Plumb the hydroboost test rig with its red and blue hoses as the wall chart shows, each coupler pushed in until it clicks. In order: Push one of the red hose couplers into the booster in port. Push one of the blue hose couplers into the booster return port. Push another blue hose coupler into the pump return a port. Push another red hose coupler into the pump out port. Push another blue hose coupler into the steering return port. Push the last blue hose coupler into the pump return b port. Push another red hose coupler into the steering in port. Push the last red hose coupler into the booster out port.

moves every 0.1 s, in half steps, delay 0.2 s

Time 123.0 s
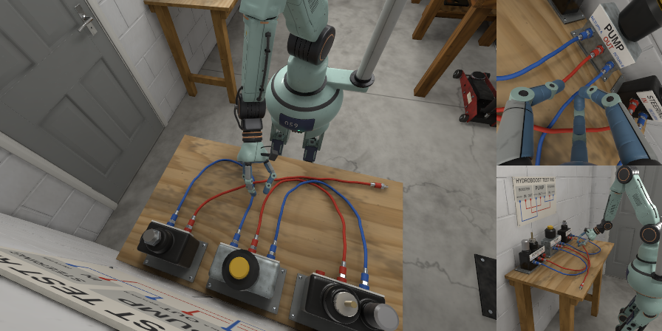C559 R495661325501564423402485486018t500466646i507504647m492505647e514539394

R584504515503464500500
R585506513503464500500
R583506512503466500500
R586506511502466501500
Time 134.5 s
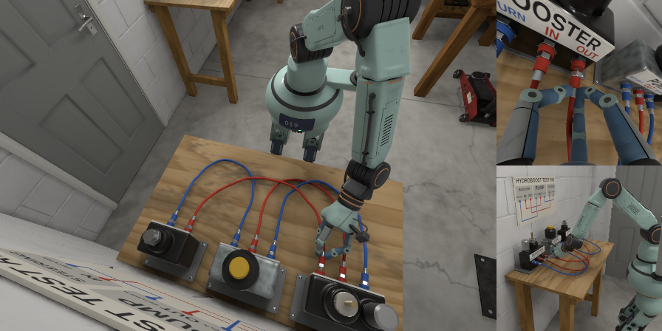C559 R536670281455562436414488549004t500480644i505502647m496502647e554557365

R491500476
R489500472
R487502470
R489502474
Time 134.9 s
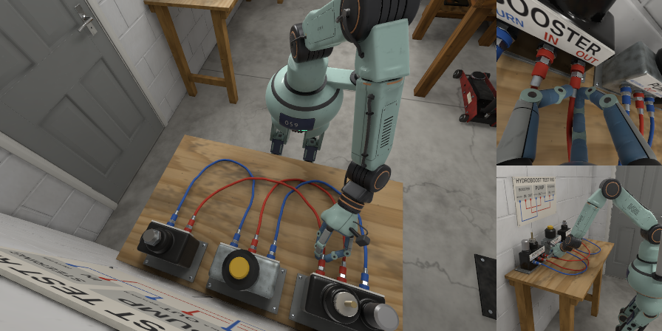C559 R536669279455562436414488549004t500481644i505502647m496502647e554558365

R489502474497502500500
hold
hold
R490502483
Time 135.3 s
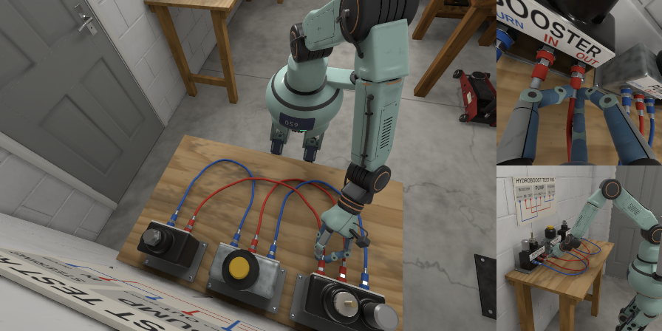C559 R536669279455562436413488549003t500481643i504503647m496502647e553558364

R493502490
R497502498
R498502503
R498502503
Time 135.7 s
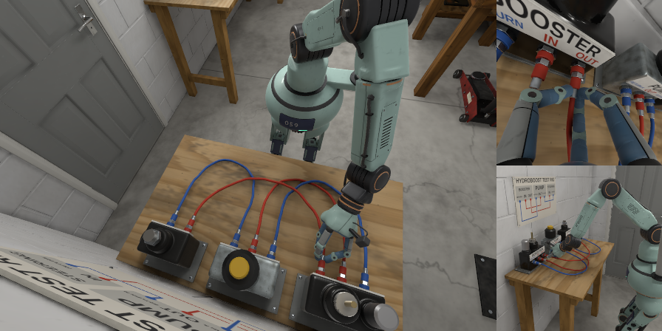C559 R536669279455562435414488549004t500481644i505503647m496502647e553558364

R498502503
hold
hold
Rt500498498i485492489m515492488
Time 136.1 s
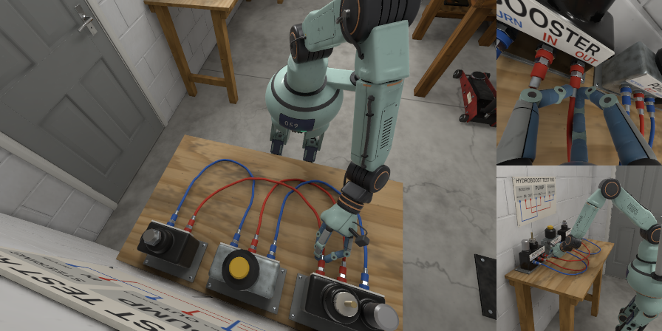C559 R536670279455561435414489550004t500480644i505502647m496502647e554557364

Rt500480499i502502499m497502499
Rt500481498
Rt500480498i501504500
Rt500495502
Rt500502504m500501500
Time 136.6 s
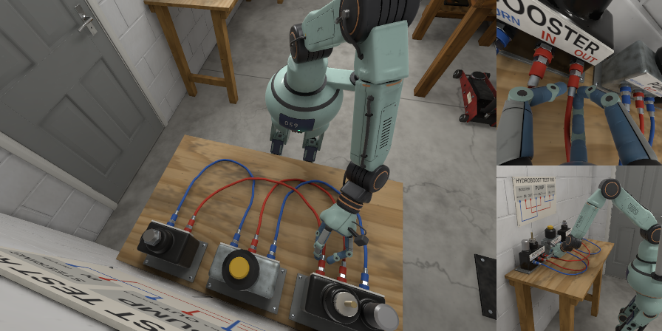C559 R535670279455561435414489550016t500466643i507502647m494502646e554558364

Rt500506504
hold
hold
hold
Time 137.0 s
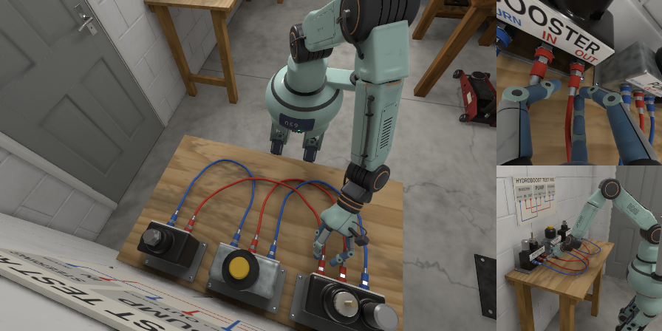C559 R536670279455561435414489550021t500462646i508504647m493504646e554558365

hold
R504482508t500501501i523513500m477513500
R506464519t500489501i533519500m467519500
R509448532t500477500i541524500m459524500
R513442540t500467499i539523499m461523499
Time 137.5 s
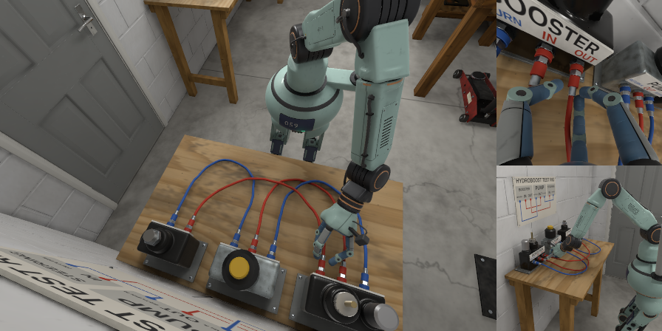C559 R536668280455561435414489550023t500464646i510506647m490506647e554556366

R518436550t500463499i537521499m463521499
R520434554
R516438552m486508499
R514450545
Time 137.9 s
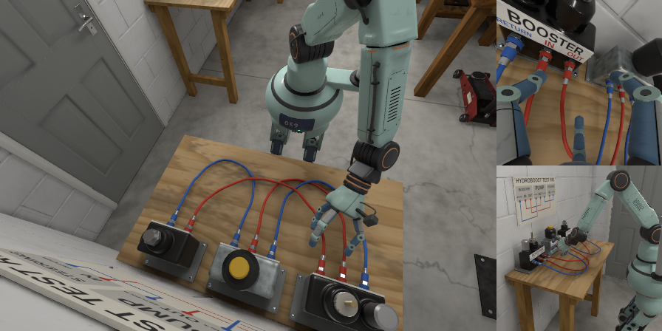C559 R539656289455561435414489550118t500432647i557533648m443533648e554546376

R511462536
R510472527
R505484514
hold
